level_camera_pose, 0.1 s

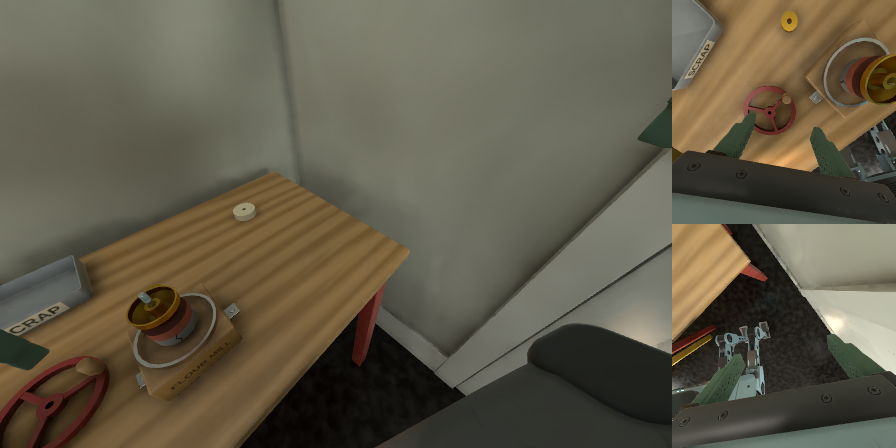R 319 65 202, 0 100 0, 93 0 35, 110. L -368 264 88, 0 100 0, 98 0 -22, 73. Base. Camera 409, 0 68 73, 100 0 0
R580516301500600500593500535110 L408566272500600500598500478073 B500500500

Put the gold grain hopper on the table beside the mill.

L418560277500600500598500478073
